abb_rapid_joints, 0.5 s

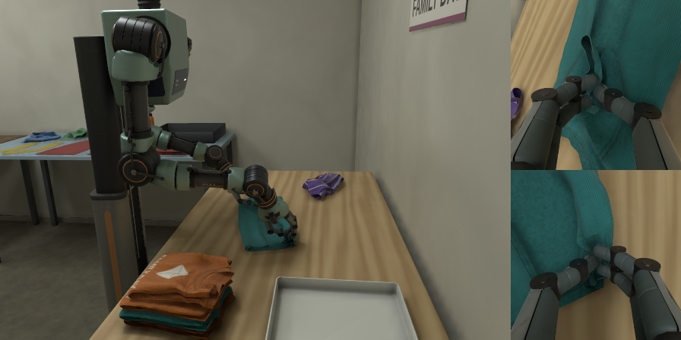R joints -12 -6 97 18 -63 -3, 435 -119 32, 39 36 -85, 92 -15 36, 0, tips 0 -5 143, 12 5 145, -12 6 145. L joints -37 -1 107 42 -33 -18, 338 149 38, 65 -37 -67, -76 -31 -57, 0, tips 0 5 144, 12 -6 146, -12 -6 146. Torso joints 856. Base. Camera 344 -1243 565, 0 96 -28, 100 -1 -3
T_ROB_R: MoveAbsJ [-12.4,-6.5,97.3,17.9,-62.7,-3.4], vmax, fine, tool0;
T_ROB_R: g_MoveTo 0.0;
T_ROB_R: Set_thumb [0.0,-4.9,143.1];
T_ROB_R: Set_index [11.5,5.2,145.1];
T_ROB_R: Set_middle [-11.5,5.9,145.5];
T_ROB_L: MoveAbsJ [-37.1,-0.6,106.9,42.0,-33.2,-18.2], vmax, fine, tool0;
T_ROB_L: g_MoveTo 0.0;
T_ROB_L: Set_thumb [0.0,5.1,143.6];
T_ROB_L: Set_index [11.5,-5.6,145.6];
T_ROB_L: Set_middle [-11.5,-6.0,145.6];
Set_torso [856.3];
Set_base [0.0,0.0,0.0];

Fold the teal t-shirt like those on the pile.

T_ROB_R: MoveAbsJ [-6.9,-6.0,95.0,16.4,-74.0,-1.3], vmax, fine, tool0;
T_ROB_R: g_MoveTo 9.5;
T_ROB_R: Set_thumb [0.0,-14.0,145.1];
T_ROB_R: Set_index [11.5,13.3,146.1];
T_ROB_R: Set_middle [-11.5,12.9,146.5];
T_ROB_L: MoveAbsJ [-33.0,-0.6,111.8,27.6,-52.4,-5.1], vmax, fine, tool0;
T_ROB_L: g_MoveTo 8.6;
T_ROB_L: Set_thumb [0.0,13.2,145.6];
T_ROB_L: Set_index [11.5,-12.6,146.6];
T_ROB_L: Set_middle [-11.5,-13.0,146.7];
Set_base [0.1,0.0,0.0];
